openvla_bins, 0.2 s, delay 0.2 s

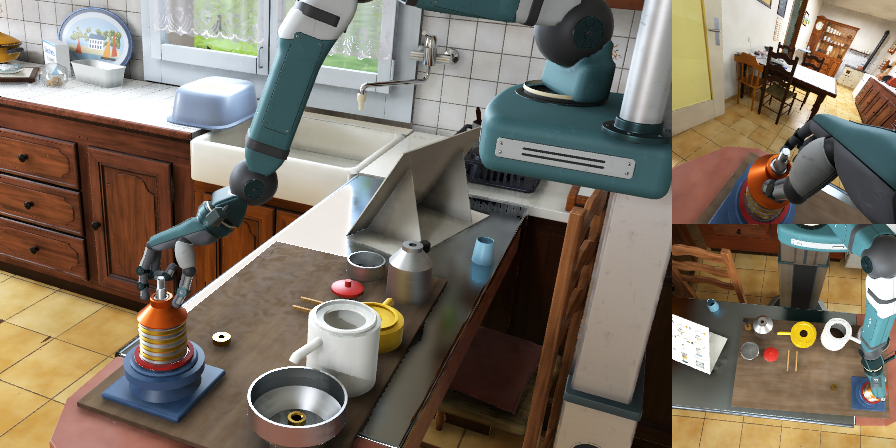R -279 115 1133, -19 98 1, -93 -19 31, 27, tips 15 18 124, 16 76 126, 7 43 72. Camera 750, 6 -92 -39

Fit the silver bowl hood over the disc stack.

128 122 125 128 128 128 97 128 118 128 127 137 128 128 128 128
